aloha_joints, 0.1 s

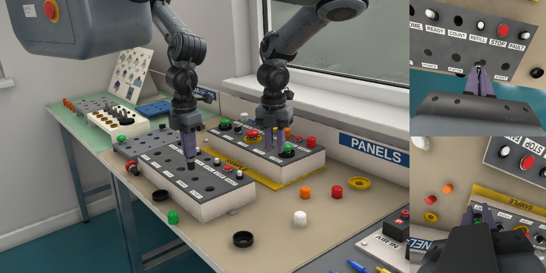R joints 75 38 -111 100 -62 -16 -45, 410 -200 121, 0 0 -100, -26 96 0, 22. L joints 76 -4 -118 108 -69 -21 7, 229 -36 143, -1 1 -100, -25 -97 0, 8. Torso joints 589. Base. Camera -474 -803 601, 66 66 -37, 67 -73 -10
[1.330, -0.075, -2.058, 1.888, -1.196, -0.361, 0.130, 0.08, 1.309, 0.660, -1.940, 1.740, -1.079, -0.285, -0.792, 0.24, 0.589, 0.000, 0.000, 0.000]

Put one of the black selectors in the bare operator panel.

[1.295, -0.113, -2.077, 1.832, -1.174, -0.386, 0.110, 0.00, 1.309, 0.660, -1.940, 1.739, -1.078, -0.285, -0.792, 0.24, 0.589, 0.000, 0.000, 0.000]
